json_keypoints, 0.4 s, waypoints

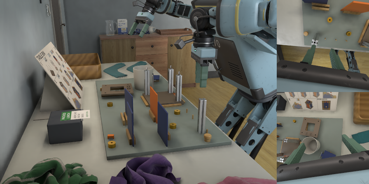R 446 -303 291, 54 17 -83, 30 -96 0, 110. L 339 314 191, 0 -1 -100, -12 -99 0, 43. Base. Camera 705 1114 449, -17 -93 -32, -98 19 -2
{"right": {"points": [381.6, -323.5, 390.5, 426.7, -241.3, 291.4, 465.2, -365.5, 291.2]}, "left": {"points": [339.2, 315.1, 311.4, 335.4, 283.1, 191.5, 343.1, 345.8, 191.2]}, "base": [0.0, 0.0, 0.000]}

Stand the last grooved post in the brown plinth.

{"right": {"points": [381.7, -323.5, 390.1, 426.9, -241.6, 290.7, 465.2, -365.8, 290.7]}, "left": {"points": [342.2, 344.4, 309.2, 337.9, 313.5, 189.1, 346.7, 376.1, 189.3]}, "base": [-0.1, -0.1, 0.000]}
